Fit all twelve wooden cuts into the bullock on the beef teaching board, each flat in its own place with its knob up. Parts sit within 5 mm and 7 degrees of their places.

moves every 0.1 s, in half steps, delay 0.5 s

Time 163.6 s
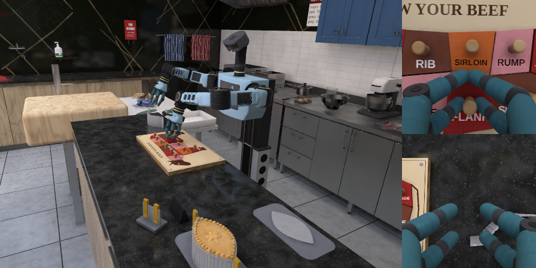C520 R431608682463590479451500587024t519480631i519520631m481520631r481480631e481575762 L462638615470594484451500587000t519506630i519492630m481488631r481514631e527573565

L500506503
L502508501
L503510500
L504512498i500503498
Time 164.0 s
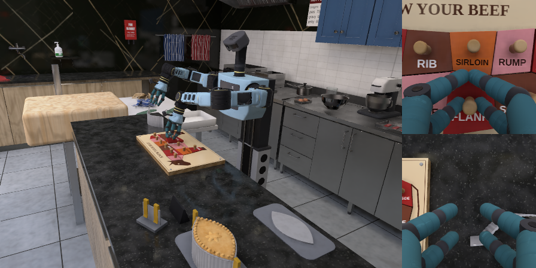C520 R431608682463590479451500587024t519480631i519520631m481520631r481480631e481575762 L462638614470594484451500587000t519506631i519493631m481488631r481514631e527573565

L503512500
L503512500
Li500503499
L503502500500502500500
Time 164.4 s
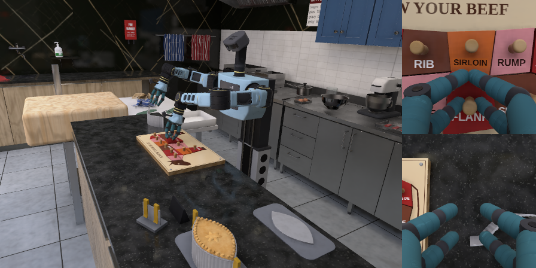C520 R431608682463590479451500587024t519480631i519520631m481520631r481480631e481575762 L462639615470594484451500587000t519506631i519493631m481488631r481514631e526574566

hold
Li500504499
hold
hold
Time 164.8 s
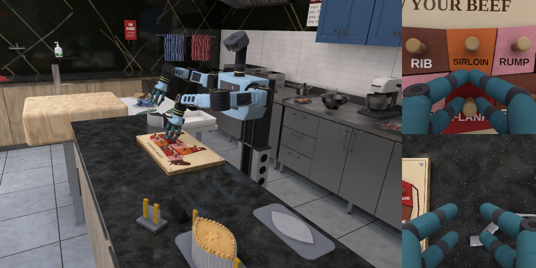C520 R431608682463590479451500587024t519480631i519520631m481520631r481480631e481575762 L462641615470594484451500587000t519506630i519493630m481488631r481514631e526575566

L503500500t500499499i500502499m500505498r500495498
Lt500505500i500496500m500499499r500500499
Lt500512501i500490501m500494500r500504500
Lt500513501i500488501m500492500r500506500
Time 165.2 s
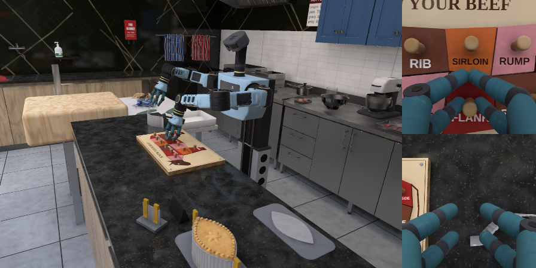C520 R431608682463590479451500587024t519480631i519520631m481520631r481480631e481575762 L462641615470594484452500588000t519506630i519493631m481488631r481514631e526575566

Lm500493500
Li500495500m500496500
hold
hold
hold
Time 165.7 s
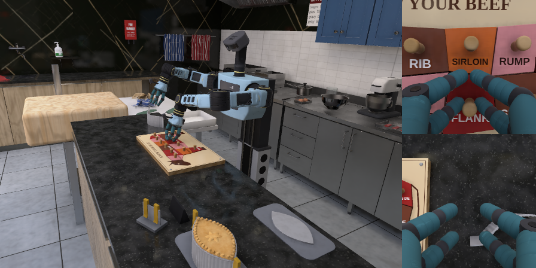C520 R431608682463590479451500587024t519480631i519520631m481520631r481480631e481575762 L462642615470594484452500588005t519511631i519489631m481486631r481515631e526575566

hold
L503474500
L507446495
L524422476
L545412455t500505500i500494500m500495500r500505500
L565414432500498500500t500514500i500486500m500486500r500514500
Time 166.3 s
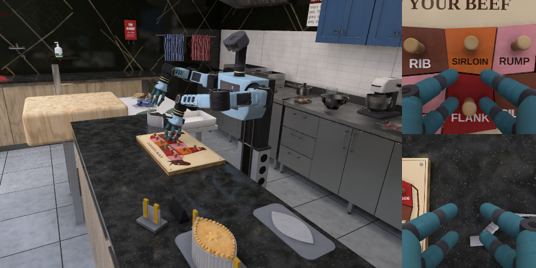C520 R431608682463590479451500587024t519480631i519520631m481520631r481480631e481575762 L462642615470594484452500588023t519520631i519480631m481480631r481520631e526575566

L577420419m500487500r500513500
L585428412
L588432409
L588434409
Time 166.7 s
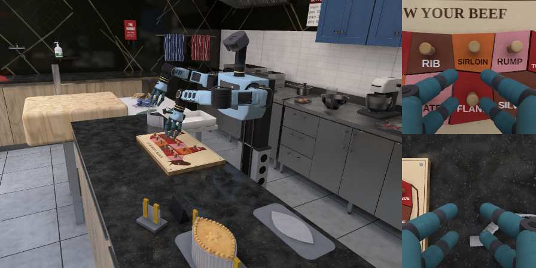C520 R430608682463590479451500587024t519480631i519520631m481520631r481480631e481575762 L464633613470594484452500588024t519520631i519480631m481480631r481520631e527572564

L586436411e613478450
L581440417e607486461
L570448426e595492471
L556460443
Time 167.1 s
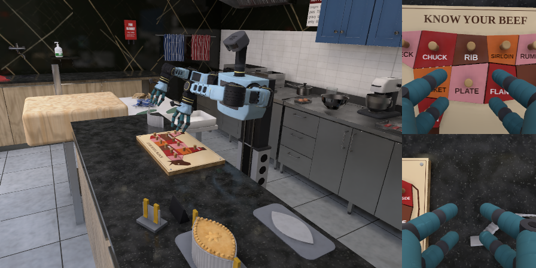C520 R431608682463590479451500587024t519480631i519520631m481520631r481480631e482575762 L476619600469594484451499587050t519533631i519468631m481467631r481533631e540565552

L541470456
L525484474
L512492489
hold
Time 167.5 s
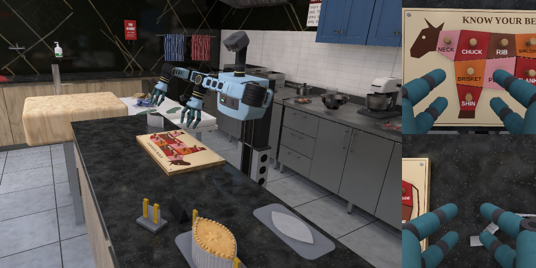C520 R431608682463590479451500587024t519480631i519520631m481520631r481480631e482575762 L489609585469594484451499587051t519534631i519467631m481466631r481534631e559562542

hold
hold
hold
hold
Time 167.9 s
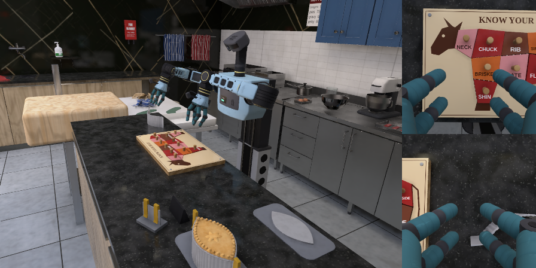C520 R431607682463590479451500587024t519480631i519520631m481520631r481480631e481575762 L496604578470594484451499587051t519534631i519467631m481466631r481534631e571562539

hold
hold
hold
hold
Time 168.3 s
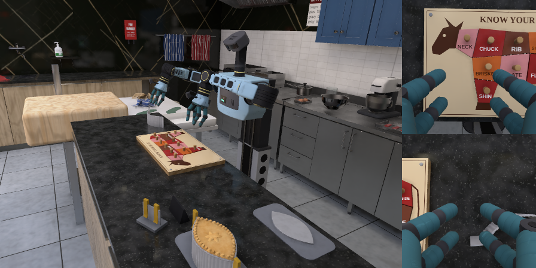C520 R431608682463590479451500587024t519480631i519520631m481520631r481480631e481575762 L496604578470594483451500587051t519534631i519467631m481466631r481534631e571562539

hold
hold
hold
hold
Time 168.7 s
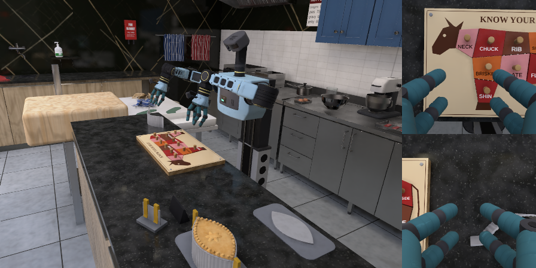C520 R431608682463590479451500587024t519480631i519520631m481520631r481480631e481575762 L496604578470594483451500587051t519534631i519467631m481466631r481534631e571562539

hold
hold
hold
hold
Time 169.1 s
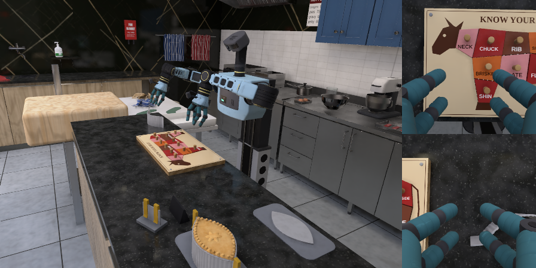C520 R431608682463590479451500587024t519480631i519520631m481520631r481480631e481575762 L496604578470594483451500587051t519534631i519467631m481466631r481534631e571562539

done
